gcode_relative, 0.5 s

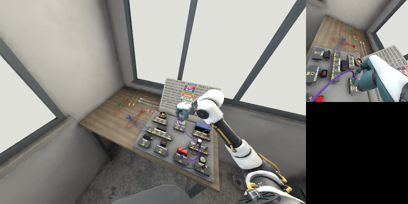R 425 -281 209, -3 7 -100, 93 37 0, 0, tips 17 35 124, 16 56 125, 6 45 63, -10 43 56, -22 42 50. Base. Camera 85 -28 667, 74 -20 -64, -25 -97 0

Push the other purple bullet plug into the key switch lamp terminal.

G91 G1 X4.2 Y7.5 Z0.1 A-0.3 B0.1 C0.0 S0.5
M100 (base) 28.9 98.6 -11.5
